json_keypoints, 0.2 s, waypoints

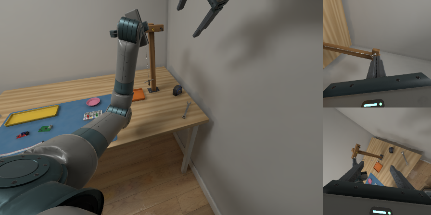R 665 233 501, 47 50 -73, -24 -72 -65, 100. L 758 498 436, 89 42 -15, 0 34 94, 1. Camera 130 44 582, 66 37 -66, 49 -87 0
{"right": {"points": [609.4, 173.0, 588.4, 679.9, 276.6, 540.0, 650.6, 190.0, 461.7]}, "left": {"points": [651.0, 447.2, 454.0, 758.2, 501.5, 445.7, 758.3, 494.2, 425.8]}}

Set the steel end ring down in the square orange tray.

{"right": {"points": [609.4, 172.8, 588.3, 679.9, 276.4, 540.0, 650.6, 189.8, 461.6]}, "left": {"points": [651.6, 445.8, 448.2, 758.9, 499.8, 439.5, 758.9, 492.9, 420.7]}}
